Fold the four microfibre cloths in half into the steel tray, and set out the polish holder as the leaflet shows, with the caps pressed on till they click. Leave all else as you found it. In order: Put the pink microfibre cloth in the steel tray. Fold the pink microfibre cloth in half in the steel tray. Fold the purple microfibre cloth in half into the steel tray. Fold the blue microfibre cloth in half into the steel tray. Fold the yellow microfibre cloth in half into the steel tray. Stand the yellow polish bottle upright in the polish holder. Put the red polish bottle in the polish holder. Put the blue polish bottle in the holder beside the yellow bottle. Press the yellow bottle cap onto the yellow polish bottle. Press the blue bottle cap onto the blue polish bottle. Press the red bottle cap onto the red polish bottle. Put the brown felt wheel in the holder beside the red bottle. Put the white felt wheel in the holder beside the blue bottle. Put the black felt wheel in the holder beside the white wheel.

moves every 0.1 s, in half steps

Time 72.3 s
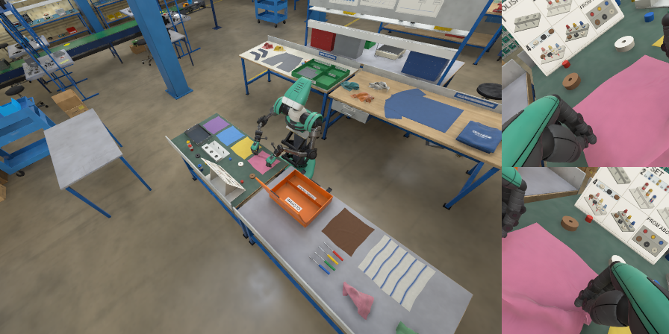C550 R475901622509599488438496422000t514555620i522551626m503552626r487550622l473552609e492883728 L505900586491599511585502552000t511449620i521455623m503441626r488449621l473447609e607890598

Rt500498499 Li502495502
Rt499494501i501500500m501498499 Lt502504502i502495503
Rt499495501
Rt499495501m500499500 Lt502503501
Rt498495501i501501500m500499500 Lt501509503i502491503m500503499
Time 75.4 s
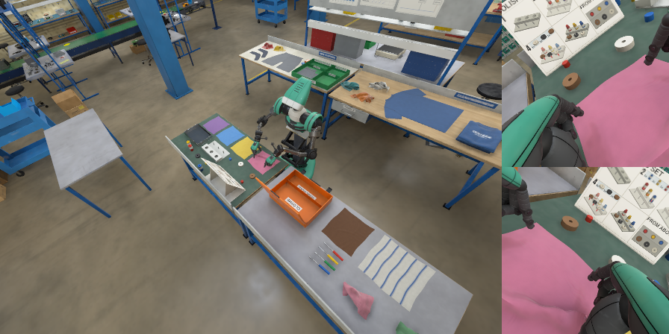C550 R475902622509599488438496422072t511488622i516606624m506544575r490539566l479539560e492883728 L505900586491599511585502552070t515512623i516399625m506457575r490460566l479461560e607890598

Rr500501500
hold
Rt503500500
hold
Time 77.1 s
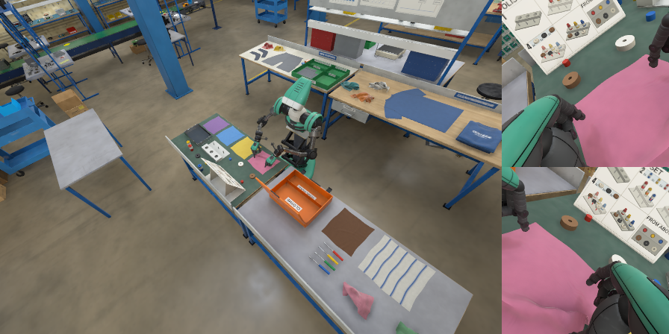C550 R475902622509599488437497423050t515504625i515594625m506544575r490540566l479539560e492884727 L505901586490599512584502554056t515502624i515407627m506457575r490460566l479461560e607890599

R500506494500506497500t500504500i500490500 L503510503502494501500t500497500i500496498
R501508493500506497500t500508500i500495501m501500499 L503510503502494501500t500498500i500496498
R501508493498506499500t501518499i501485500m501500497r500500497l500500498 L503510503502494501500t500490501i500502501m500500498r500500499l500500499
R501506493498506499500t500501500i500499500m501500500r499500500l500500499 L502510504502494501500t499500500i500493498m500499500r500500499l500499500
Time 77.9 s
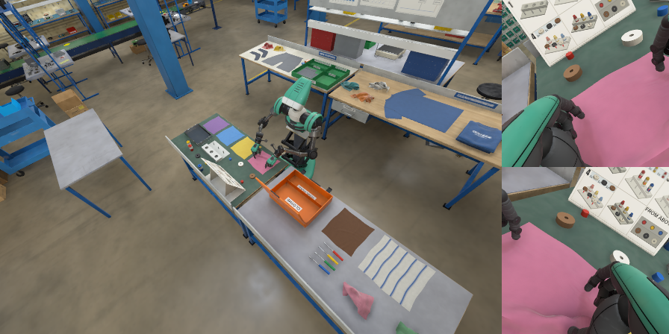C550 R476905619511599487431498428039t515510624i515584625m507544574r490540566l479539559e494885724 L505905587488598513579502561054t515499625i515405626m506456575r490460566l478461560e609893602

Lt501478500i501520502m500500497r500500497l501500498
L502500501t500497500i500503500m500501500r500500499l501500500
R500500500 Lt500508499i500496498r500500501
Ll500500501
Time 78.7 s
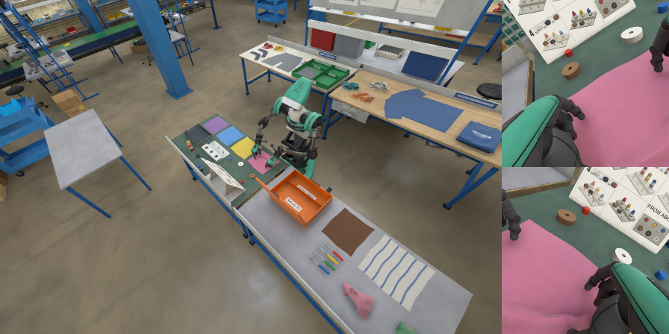C550 R476908619512599488430499428041t515508624i515585625m507544575r490540566l479539559e494886724 L506907588489598514579500561053t515500624i515407625m506457574r490460566l479461560e609893602

R500518500501500498500 L499512502503500497500
R500512500 L499510502
R502510501 L499508502i500499501
R501510498501500498500
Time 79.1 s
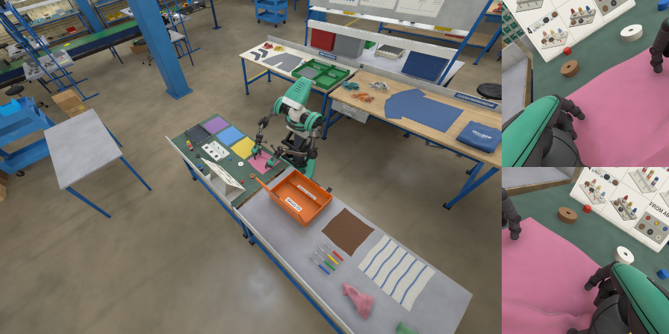C550 R476909619512599488430500428041t515509624i515586625m507544575r490540566l479539559e495886724 L505908588489598514579500561053t515500624i515407625m506457574r490460566l479461560e609893602

Lt500500501
R500508500
Rt500499501
Lt500499500
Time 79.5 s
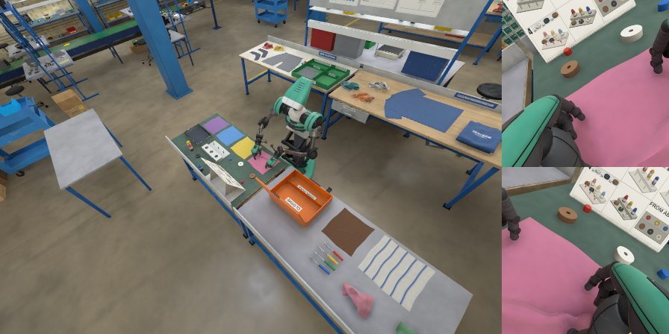C550 R476909619513598488430500428041t515509624i515585625m507544575r490540566l479539559e495886724 L505908588489598514579500561053t515500625i515408626m506457574r490460566l479461560e609893602

Lt501491501i501507501m500499498r500500498l500500499
Lt501482500i501516500m501500497r500500497l500500497
Lt501474499i502524499m501500497l501500497
Rt500501500i500496500m500500499 Lt501476499m500500497r500500497
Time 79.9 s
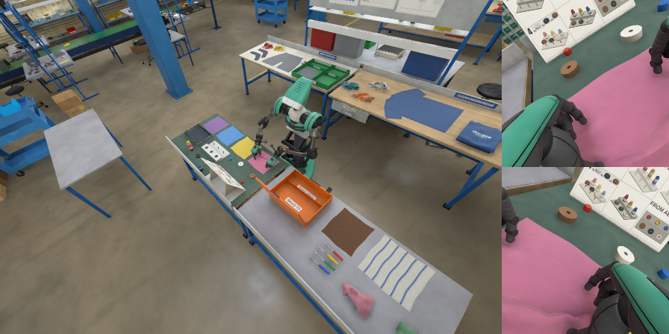C550 R476909619513598488430501428040t515509625i515585625m507544575r490540566l479539559e495886723 L505907588489598514579500561035t516489625i516422626m507457571r490460563l479461557e609893602

Rt500508500i501490500m500500497r500500498l500500498 L500510500t501483498i501514498m500500497r500500497l501499497
Rt500514499i501484499r500500497l501500497 Lt500484497i500508498m500500497
Rm500500497 Lt500487498i499502499m500500497r500500497l500500498
Rt500511499i500491499m500500497r500500497l501501497 Lt499491499i499500500m500500497r500500497l500500498
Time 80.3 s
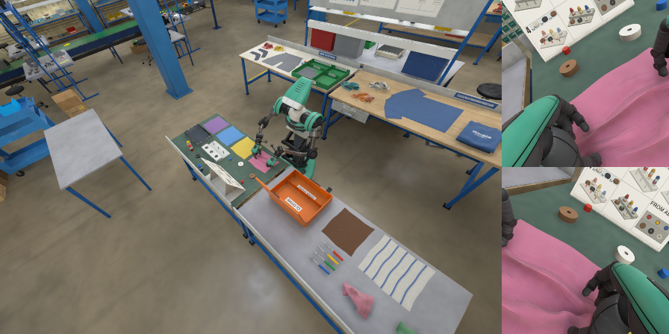C550 R476909619513598489430501428031t515512625i516571625m507544571r490540563l479539557e495886724 L506908588490598515579499561022t516481624i516432624m506456568r490460560l479460554e609893602

R497508497m500500497r500500497 Lm500500497r500499498l500499498
Ri499501500m500500497l500500498 Lt500495500i500498501m500499499l500499499
Rt500511499i500499500m500500497r500501498l500501498 Lt500493499i500500501m500500501r500499501l500500501
Rt502524496i502486497 Lt501480496i502513497m500500502l500500502
Rt503539489i504472490 Lt503465489i504527490m500500501l500500501
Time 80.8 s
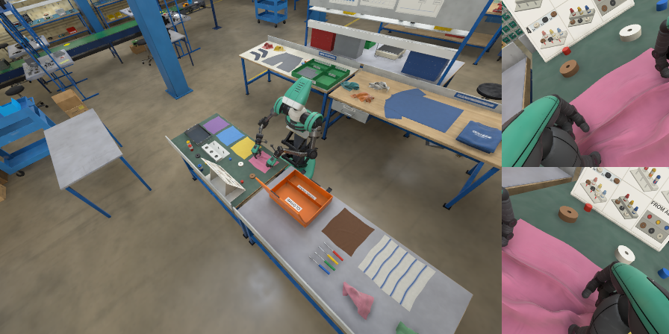C550 R476909619513598489430501428025t515515624i516567624m507544567r490541560l479541554e495886723 L506908588490598515579499561015t516475623i516434624m506456567r490459559l479460554e609893602

R497506497t504547483i505466484m500501498r499501498l500500499 L498506499t504460483i506536483m500499499r499499499l500499499
R498502499t503534485i504474487m500501498l500500498 L498502499t503470486i504526486m500499497r499499498l500499498
Rt503527488m500501498r500501498l500501498 Li504525486r500499498
R498502499t503528487i504477488m500500498r500501498 L500504500t503470484i505527485m500500497r500499498l500499498
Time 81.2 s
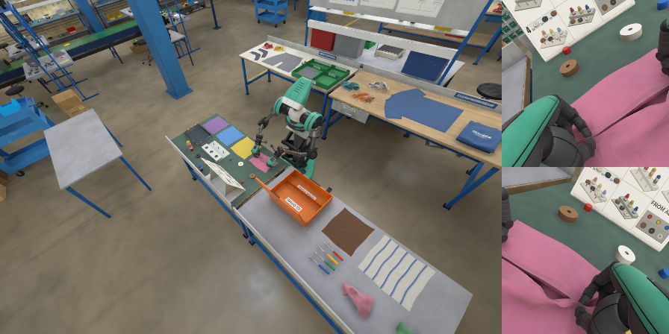C550 R476909619513599489430501428000t517538621i518553621m507545565r490542558l478541552e495886724 L505908588490598515579499561000t517461621i517445622m506455565r490458558l478459553e609893602

R498506499t503530485i504474486 L498506499t503469484i505528484r500499498
Rt503531484i505472484r500501499 Li506530483
Rt504532483i506471483 Lt503468483
Rt504533482i506470482 Lt503467482i506532481
Rt504534482m500501499 Li507532481m500499500
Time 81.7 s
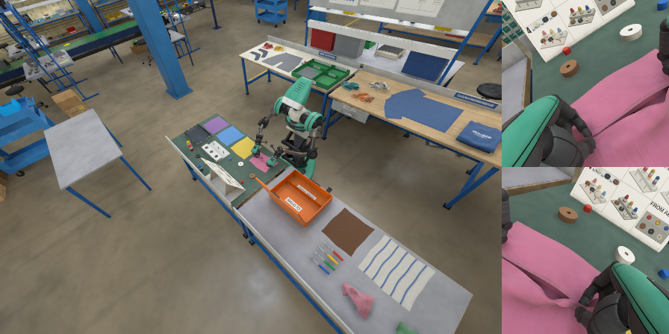C550 R476909619513598488430500428000t516538622i517552622m507545563r490543556l478542551e495886724 L505908588490598515579499561000t517460622i517445623m507455563r490457556l478458551e609893602

Lt504466481
Rt504535481i506470481 Li507533480
Ri507469481
Lt504465481
Rt505536481 Li507534479
Ri507469480 Lt504465480
Rt505537480 Lt504465480
R499508502i507468480 Li507535478
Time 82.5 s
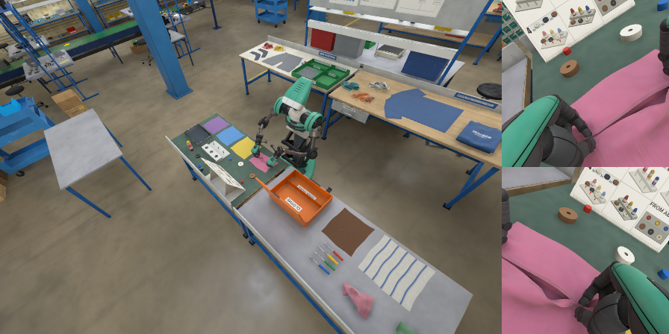C550 R476909619513598488430500428000t516538623i517552623m507545562r490543556l478542551e495886724 L505908588490598515579499561000t517460622i517445624m507455563r490457556l478458551e609893602

R499504502 L500502500
R499498502500500500500 L500496500
R499484502499500502500t505538479i507467479 L498484499499500502500
R500468503497500503500 L500468500496500505500
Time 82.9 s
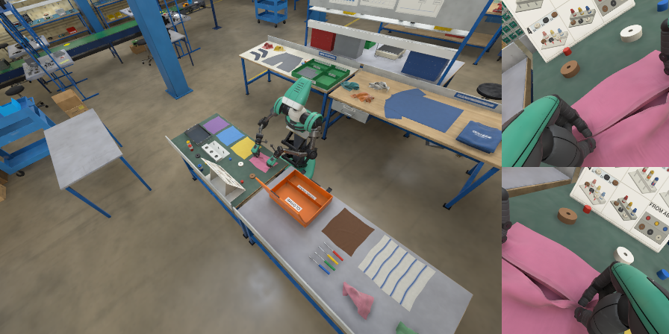C550 R476908619512598488430500428000t516537623i517552623m507545562r490543556l478542551e494886724 L505906588489598515579499561000t517460623i517445624m507455563r490457556l478458551e608893602

R502458501497500503500 L500458500496500505500t504464479
R503456503497500503500t505539478i508466478 L500456500497500503500
R502456501497500503500 L500456500497500503500
R500458503497500503500 L500456500496500505500
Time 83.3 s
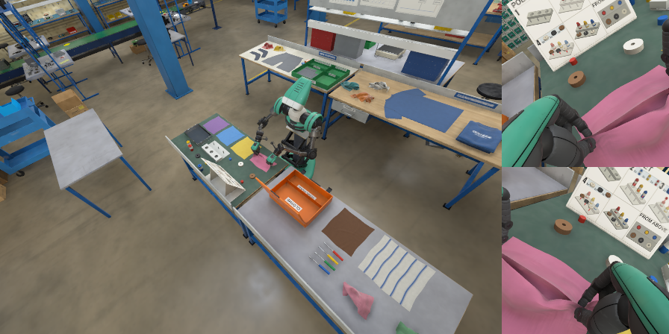C550 R476898619510598485430496428000t516537623i517551624m507545562r490543556l478542551e493884723 L505897588487598512579503561000t517459623i517445624m507455563r490457556l478458551e607891600

R502458501497500503500i508466477 L500456500
R502458501497500503500t505540477 L500456500497500503500
R502456501497500503500 L501458498497500503500
R500458503497500503500 L500458500497500503500
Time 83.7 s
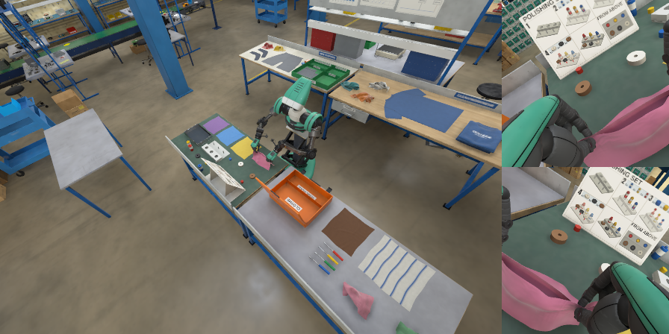C550 R476889619508598483430493429000t516537623i517551624m507545562r490543556l478542551e491882721 L505888587484598510579507561000t517459623i517445624m507455563r490457556l478458551e604889598

R502456501497500503500t505540478 L500458500497500503500
R502458501497500503500 L500456500496500505500
R502458501497500503500 L501456498
R500458503497500503500t505540477 L500458500497500503500
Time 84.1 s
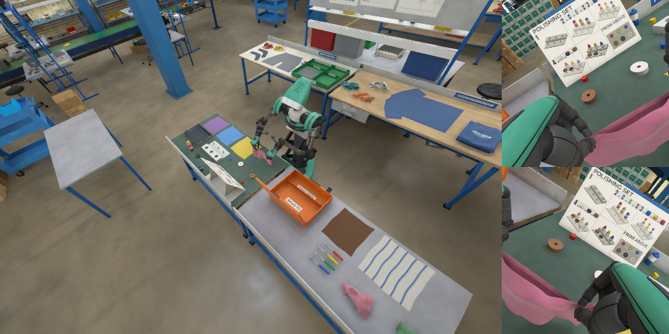C550 R476880620505598481430490429000t516537624i517551624m507545562r490543556l478542551e489880719 L505879587482598507579510561000t517459623i517445624m507455563r490457556l478458551e601887597

R500458503496500502500 L500458500497500503500
R502460501496500502500 L501460498496500505500
R502470501497500503500 L503470500
R502482501i508465477 L500482500
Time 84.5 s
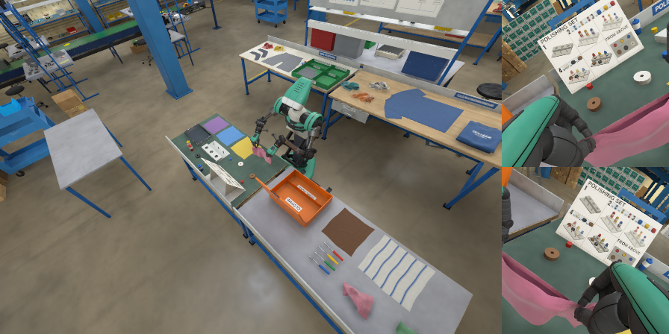C550 R477872620504598479430487429000t516537624i517551624m507545562r490543556l478542551e488878717 L505871587479598505578514561000t517459623i517445624m507455563r490457556l478458551e598884595

R500490500 L500490500
R500496500
Rt505541477
hold
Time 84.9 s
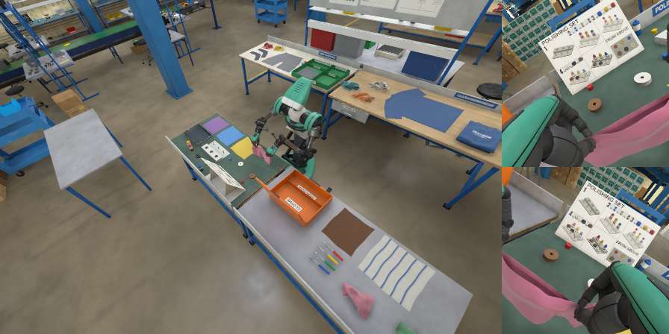C550 R477871620503598478431487429000t516537624i517551624m507545562r490543556l478542551e488877716 L505870587479598505578513561000t517459623i517445624m507455563r490457556l478458551e597884595

hold
hold
Ri508464476
hold
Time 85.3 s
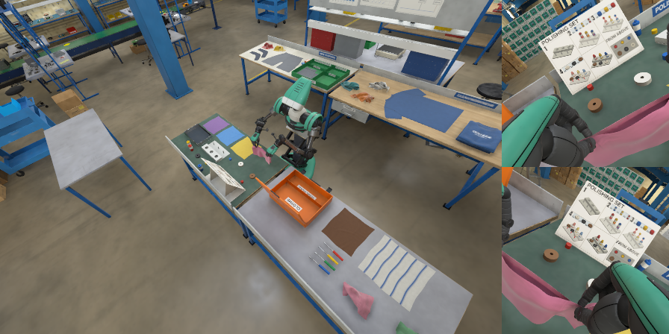C550 R477871620503598479431487429000t516537624i517551624m507545562r490543556l478542551e488877717 L505870587479598505578513561000t517459623i517445624m507455563r490457556l478458551e598884595

hold
hold
hold
hold
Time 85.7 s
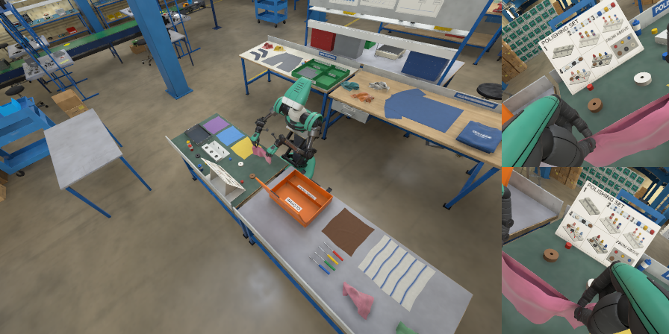C550 R477871620503598479431487429000t516537624i517551624m507545562r490543556l478542551e488877717 L505870587479598505578513561000t517459623i517445624m507455563r490457556l478458551e598884595

hold
hold
hold
hold
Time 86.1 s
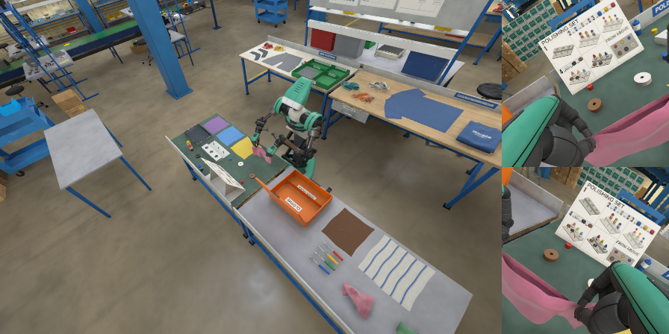C550 R477871620503598479431487429000t516537624i517551624m507545562r490543556l478542551e488877717 L505870587479598505578513561000t517459623i517445624m507455563r490457556l478458551e598884595

hold
hold
hold
hold
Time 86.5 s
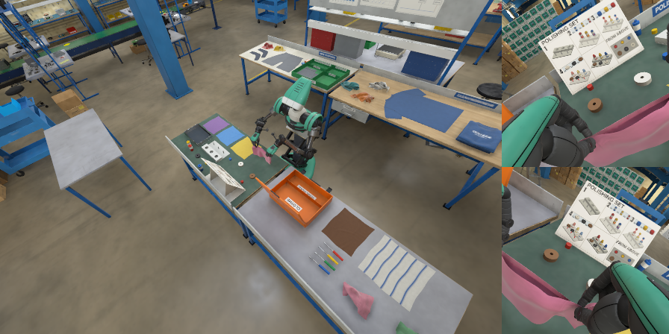C550 R477871620503598479431487429000t516537624i517551624m507545562r490543556l478542551e488877717 L505870587479598505578513561000t517459623i517445624m507455563r490457556l478458551e598884595

hold
hold
hold
B500499500
B501496500
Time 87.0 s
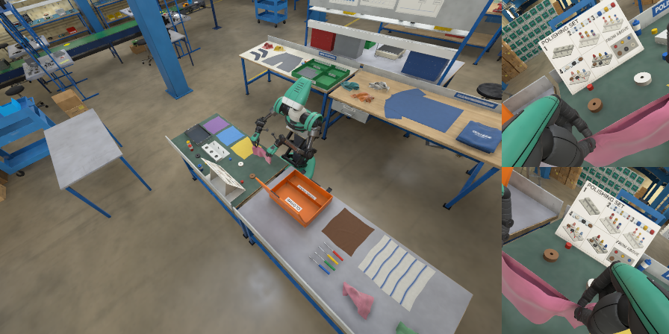C550 R477871620503598479431487429000t516537624i517551624m507545562r490543556l478542551e488877717 L505870587479598505578513561000t517459623i517445624m507455563r490457556l478458551e597884595

B501491500
B502485500
B503480501
B504474501
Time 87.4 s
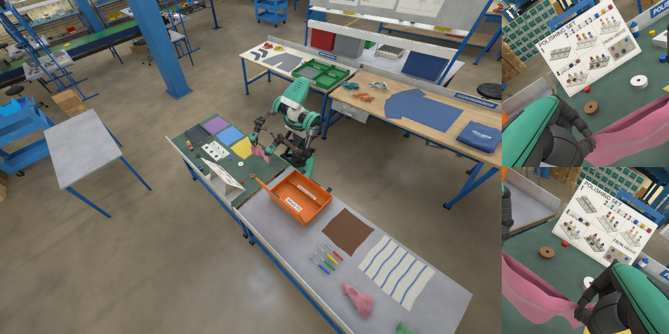C550 R472871623503598479431487429000t516537624i517551624m507545562r490543556l478542551e483877720 L501870591479598505578513561000t517459623i517445624m507455563r490457556l478458551e593884599

B505469501
B506464500
B507460501
B507455501
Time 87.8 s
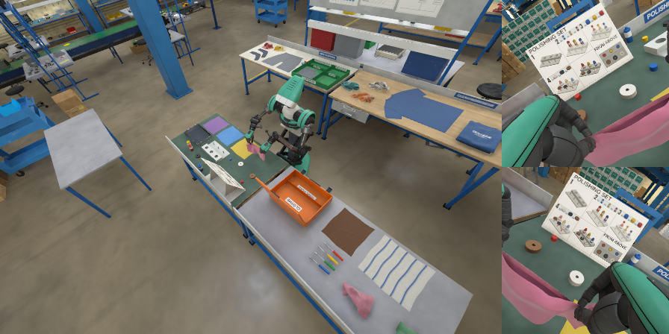C550 R461871633503598479431487429000t516537624i517551624m507545562r490543556l478542551e471877730 L489870600479598505578513561000t517459623i517445624m507455563r490457556l478458551e581884608

B507451501
B508447501
B509443501
B510440502
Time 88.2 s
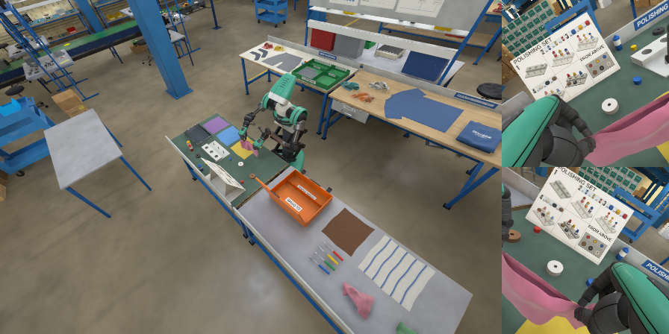C550 R443871647503598479431487429000t516537624i517551624m507545562r490543556l478542551e453877744 L472870615479598505578514561000t517459623i517445624m507455563r490457556l478458551e564884623

B510437502
B510434501
B511431501
B511430502
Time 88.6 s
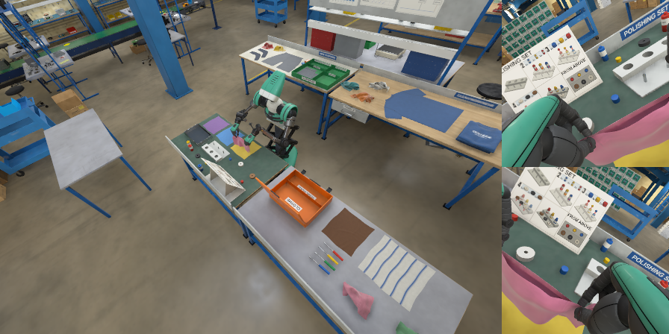C550 R421871664503598479431487429000t516537624i517551624m507545562r490543556l478542551e431877761 L450870632479598505578513561000t517459623i517445624m507455563r490457556l478458551e542884641

B511428502
B511427501
B512426502
B512426502
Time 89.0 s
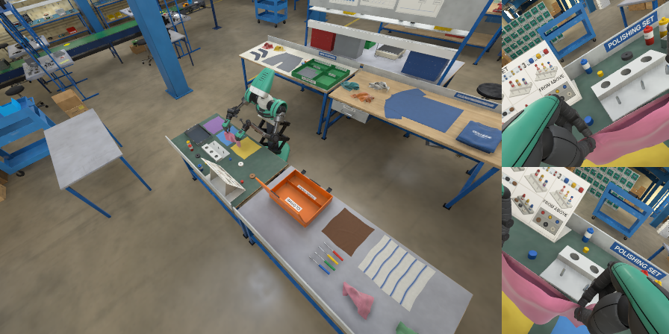C550 R397871684504598479432487428000t516537624i517551624m507545562r490543556l478542551e406877781 L426870652479598505577513562000t517459623i517445624m507455563r490457556l478458551e518884661

B512426502
B512426501
B511427502
B511429502
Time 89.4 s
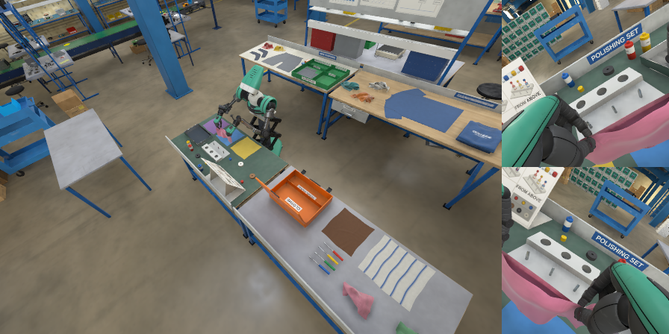C550 R372871703504598479432487428000t516537624i517551624m507545562r490543556l478542551e381877800 L401870671479598505577513562000t517459623i517445624m507455563r490457556l478458551e493884681

B511430502
B511432501
B510435501
B510438501
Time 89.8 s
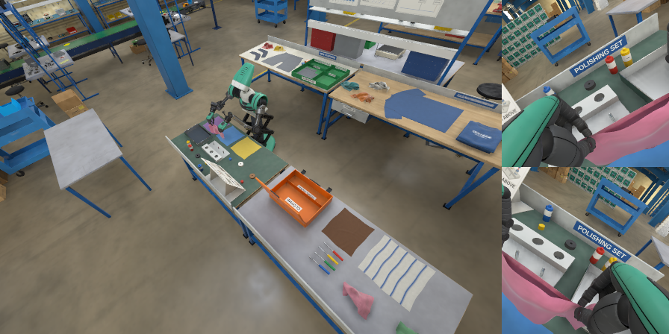C550 R348871721504598479432487428000t516537624i517551624m507545562r490543556l478542551e357877818 L378870689479598505577513563000t517459623i517445624m507455563r490457556l478458551e470884699

B509440501
B509444501
B508448501
B508452501
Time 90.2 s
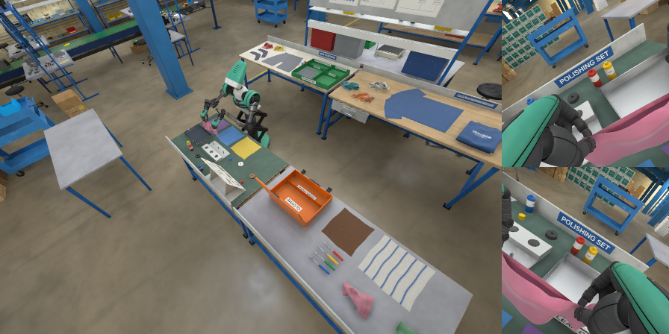C550 R329871736504598478433487427000t516537624i517551624m507545562r490543556l478542551e338877833 L359870704479598505577513563000t517459623i517445624m507455563r490457556l478458551e451884714

B507456501
B506461501
B505466501
B505471501
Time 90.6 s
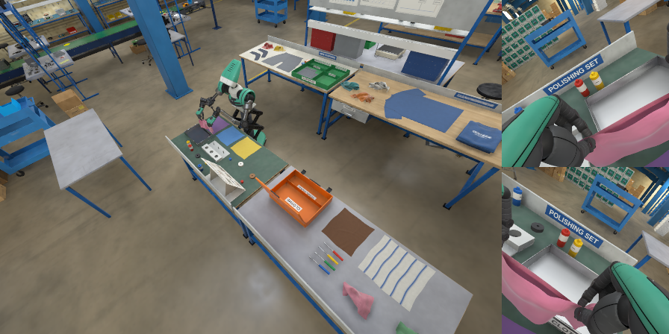C550 R316871746504598479433487427000t516537624i517551624m507545562r490543556l478542551e324877843 L345870715479598505576513563000t517459623i517445624m507455563r490457556l478458551e438884725

B504476501
B503481501
B502487500
B501492500
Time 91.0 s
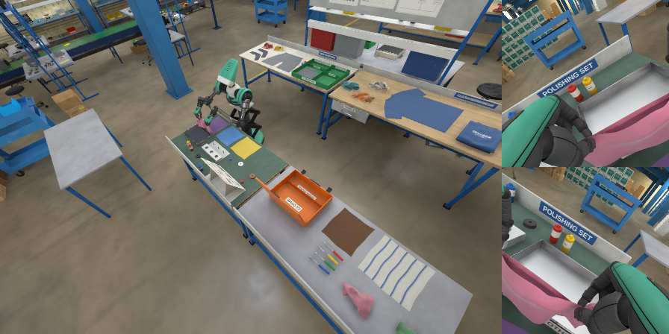C550 R309871751504598479433487427000t516537624i517551624m507545562r490543556l478542551e317877848 L339870720479598505576513563000t517459623i517445624m507455563r490457556l478458551e431884730

hold
hold
hold
hold
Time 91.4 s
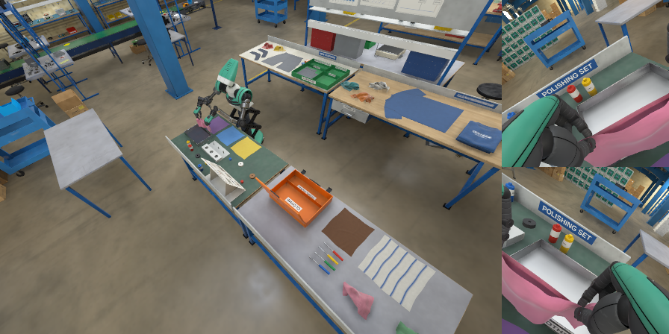C550 R309871751504598479433487427000t516537624i517551624m507545562r490543556l478542551e316877849 L339870720479598505576513563000t517459623i517445624m507455563r490457556l478458551e430884731

hold
hold
hold
hold
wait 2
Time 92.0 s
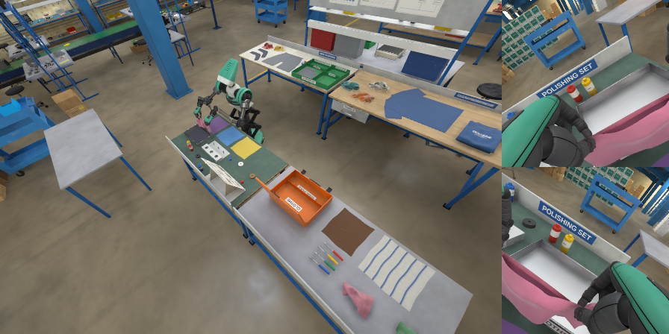C550 R309871751504598479433487427000t516537624i517551624m507545562r490543556l478542551e316877849 L338870720479598505576513563000t517459623i517445624m507455563r490457556l478458551e430884731

R494500497 L494498497
R489500495 L487500493
R478498488 L477500487499500501500
R470498483499500501500 L470498483
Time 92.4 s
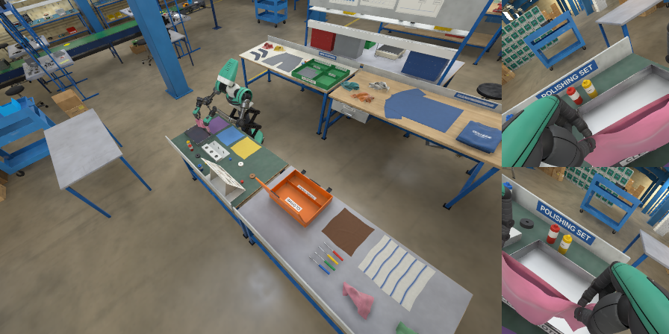C550 R305871749504598479433487427000t516537624i517551624m507545562r490543556l478542551e316877848 L335870718479598504576514563000t517459623i517445624m507455563r490457556l478458551e429883731

R465500481 L465498478499502501500
R463500481499502501500 L464500477
R465500481497502503500 L464500480
R465498481 L464500480497500503500
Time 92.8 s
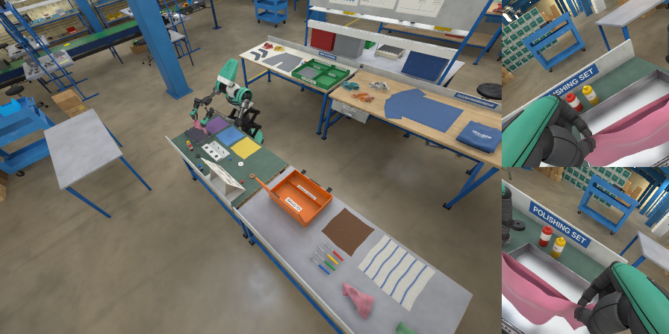C550 R298871745502597477433485428000t516537624i517551624m507545562r490543556l478542551e316875845 L327870713478598504577514562000t517459623i517445624m507455563r490457556l478458551e424880730

R467498483 L467500480
R468500481499502501500 L468500481499500504500
R470500483 L470500480
R470500483497500503500 L470500480497500503500
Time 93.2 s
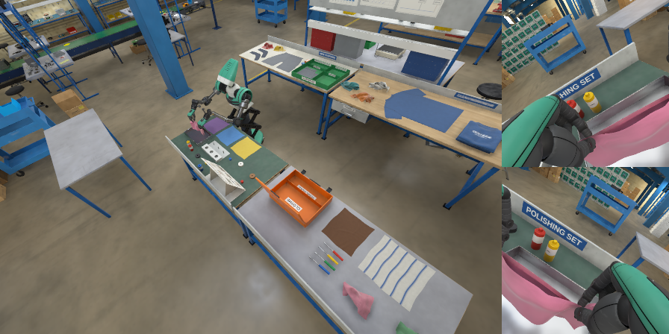C550 R291871741502597477432484428000t516537624i517551624m507545562r490543556l478542551e315873842 L320870709477597503577516562000t517459623i517445624m507455563r490457556l478458551e420877730

R471500484 L471500481497502503500
R473500482 L473500482
R473500482497502503500 L474500481
R474502484 L474502481499500501500
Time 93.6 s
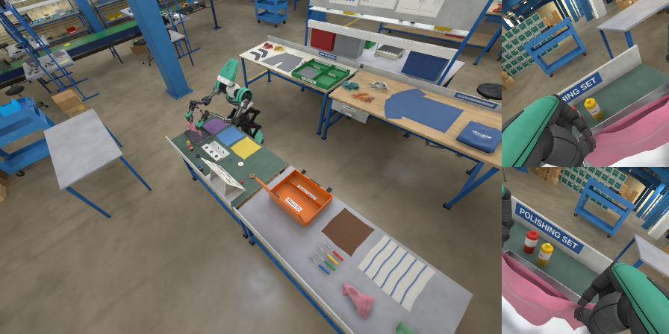C550 R284872737500597475432482429000t516537624i517551624m507545562r490543556l478542551e315871840 L313871705476597503577517561000t517459623i517445624m507455563r490457556l478458551e416874730

R474502484 L475500482497500503500
R477500484499502501500 L475500482e495482490
R477500484 L478500482497502503500e499476483
R478502485497500503500 L480502481e497480489
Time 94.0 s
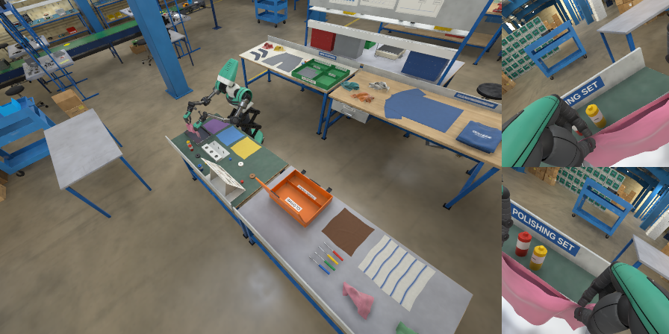C550 R279872733499597475432481429000t516537624i517551624m507545562r490543556l478542551e315870837 L308871701474597501578520560000t517459623i517445624m507455563r490457556l478458551e414870729

R480500484 L481502482e491486497
R480502484499502501500 L480504484500500503500e489488500
R480506484497502500500 L480506484e494484495
R480510484 L481510482499500501500e498480490
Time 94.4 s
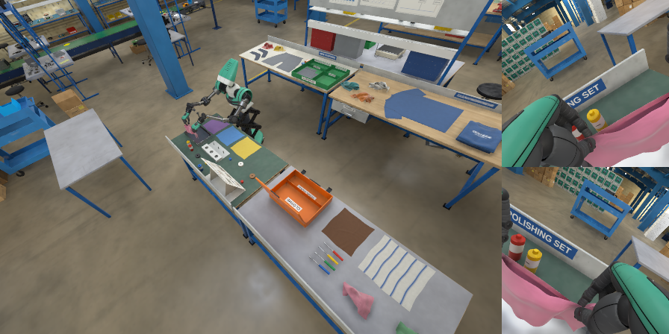C550 R275873730499596473431480430000t516537624i517551624m507545562r490543556l478542551e315868834 L303872697473596501577521560000t517459623i517445624m507455563r490457556l478458551e412867728

R481518482499500501500 L482518481e497488494
R481526482497500503500 L481526482497500503500e494496503
R484534488 L485534486
R488534492 L490534490
